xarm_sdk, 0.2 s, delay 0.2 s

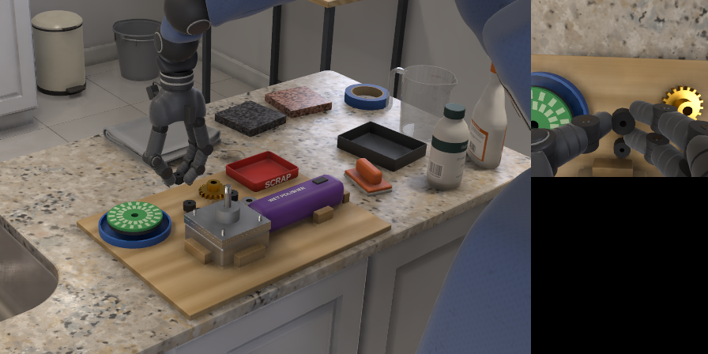R 827 6 998, -1 1 -100, -5 -100 -1, 13, tips 0 -18 176, 15 19 178, -15 16 177. Base. Camera -369 880 1784, 65 -60 -47, -66 -75 4
arm.set_servo_cartesian([826.6, 6.4, 997.8, -179.7, 0.3, -2.8])
arm.set_gripper_position(70)
arm.move_thumb(0.0, -17.6, 176.1)
arm.move_index(15.2, 19.2, 177.9)
arm.move_middle(-15.2, 15.8, 177.5)
base.move(0.0, 0.0, 0.0)

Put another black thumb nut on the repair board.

arm.set_servo_cartesian([833.6, 3.3, 955.1, -179.9, 0.0, -1.8])
arm.set_gripper_position(0)
arm.move_thumb(0.0, -9.2, 173.1)
arm.move_index(15.2, 10.7, 175.1)
arm.move_middle(-15.2, 11.2, 175.5)
